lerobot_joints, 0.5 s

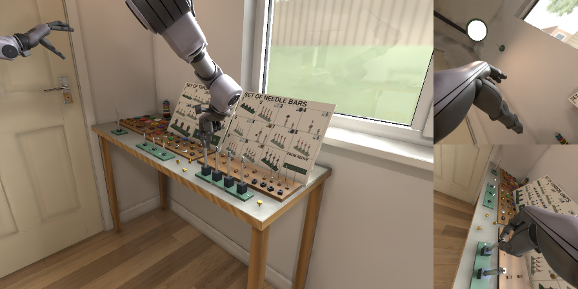R joints -34 47 101 82 -38 -65, 253 -409 134, 2 4 -100, 68 73 4, 0, tips 15 37 124, 21 57 125, 5 45 63, -12 43 55, -28 40 50. L joints -57 15 135 0 28 0, 289 257 455, 92 -15 -37, -34 20 -92, 96, tips 15 12 123, 26 -105 124, 5 -106 125, -16 -106 122, -40 -102 103. Torso joints 778. Base. Camera -473 -765 434, 86 37 -35, 41 -91 1
{"right_j1.pos": -34.0, "right_j2.pos": 46.5, "right_j3.pos": 100.7, "right_j4.pos": 82.4, "right_j5.pos": -38.3, "right_j6.pos": -64.6, "right_grip.pos": 0, "right_thumb_x.pos": 14.7, "right_thumb_y.pos": 37.0, "right_thumb_z.pos": 124.3, "right_index_x.pos": 21.4, "right_index_y.pos": 57.4, "right_index_z.pos": 125.1, "right_middle_x.pos": 5.0, "right_middle_y.pos": 44.8, "right_middle_z.pos": 62.9, "right_ring_x.pos": -11.8, "right_ring_y.pos": 43.0, "right_ring_z.pos": 55.3, "right_little_x.pos": -27.8, "right_little_y.pos": 40.3, "right_little_z.pos": 50.5, "left_j1.pos": -57.5, "left_j2.pos": 14.6, "left_j3.pos": 134.9, "left_j4.pos": 0.4, "left_j5.pos": 28.5, "left_j6.pos": -0.5, "left_grip.pos": 100, "left_thumb_x.pos": 15.0, "left_thumb_y.pos": 12.0, "left_thumb_z.pos": 123.1, "left_index_x.pos": 25.9, "left_index_y.pos": -105.5, "left_index_z.pos": 124.4, "left_middle_x.pos": 5.0, "left_middle_y.pos": -106.2, "left_middle_z.pos": 125.3, "left_ring_x.pos": -16.1, "left_ring_y.pos": -106.3, "left_ring_z.pos": 121.7, "left_little_x.pos": -39.7, "left_little_y.pos": -102.0, "left_little_z.pos": 103.2, "t1.pos": 778.3, "forward.pos": 0.0, "left.pos": 0.0, "turn_left.pos": 0.0}

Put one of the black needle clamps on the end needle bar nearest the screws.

{"right_j1.pos": -34.0, "right_j2.pos": 46.5, "right_j3.pos": 100.7, "right_j4.pos": 82.3, "right_j5.pos": -38.3, "right_j6.pos": -64.6, "right_grip.pos": 9, "right_thumb_x.pos": 15.2, "right_thumb_y.pos": 29.1, "right_thumb_z.pos": 124.2, "right_index_x.pos": 22.4, "right_index_y.pos": 63.6, "right_index_z.pos": 125.1, "right_middle_x.pos": 5.0, "right_middle_y.pos": 43.1, "right_middle_z.pos": 71.2, "right_ring_x.pos": -11.7, "right_ring_y.pos": 40.6, "right_ring_z.pos": 64.1, "right_little_x.pos": -27.1, "right_little_y.pos": 37.6, "right_little_z.pos": 57.3, "left_j1.pos": -57.5, "left_j2.pos": 14.6, "left_j3.pos": 134.9, "left_j4.pos": 0.4, "left_j5.pos": 28.5, "left_j6.pos": -0.5, "left_grip.pos": 100, "left_thumb_x.pos": 15.0, "left_thumb_y.pos": 11.9, "left_thumb_z.pos": 123.1, "left_index_x.pos": 25.9, "left_index_y.pos": -105.4, "left_index_z.pos": 124.4, "left_middle_x.pos": 5.0, "left_middle_y.pos": -106.2, "left_middle_z.pos": 125.3, "left_ring_x.pos": -16.1, "left_ring_y.pos": -106.3, "left_ring_z.pos": 121.7, "left_little_x.pos": -39.7, "left_little_y.pos": -102.0, "left_little_z.pos": 103.2, "t1.pos": 778.3, "forward.pos": 0.0, "left.pos": 0.0, "turn_left.pos": 0.0}
